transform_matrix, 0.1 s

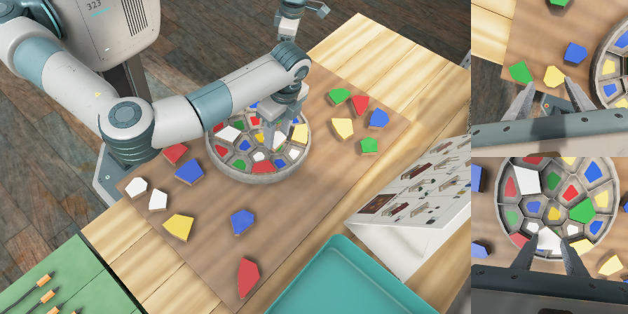R 602 106 101, 0 -1 -100, 4 100 -1, 51. L 419 356 92, 0 0 -100, 48 -88 0, 66. Base. Camera 917 -363 879, -38 38 -84, 71 70 0
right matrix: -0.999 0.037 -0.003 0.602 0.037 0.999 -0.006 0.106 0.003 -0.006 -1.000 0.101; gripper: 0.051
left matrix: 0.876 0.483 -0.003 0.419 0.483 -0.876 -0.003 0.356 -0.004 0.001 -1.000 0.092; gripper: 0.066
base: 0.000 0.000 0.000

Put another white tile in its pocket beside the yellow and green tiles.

right matrix: -0.960 -0.280 -0.003 0.588 -0.280 0.960 0.004 0.157 0.002 0.005 -1.000 0.096; gripper: 0.041
left matrix: 0.856 0.517 -0.003 0.406 0.517 -0.856 -0.005 0.419 -0.005 0.003 -1.000 0.081
